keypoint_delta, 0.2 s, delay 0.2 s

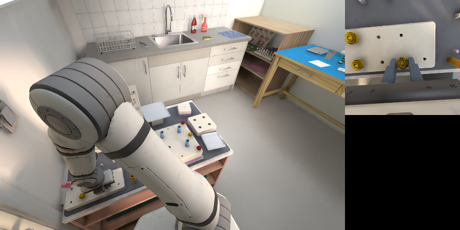R -299 683 262, -8 98 19, 92 0 38, 24. Base. Camera 744, 0 69 72, 100 0 0

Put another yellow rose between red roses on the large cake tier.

R529452533504500501496500497
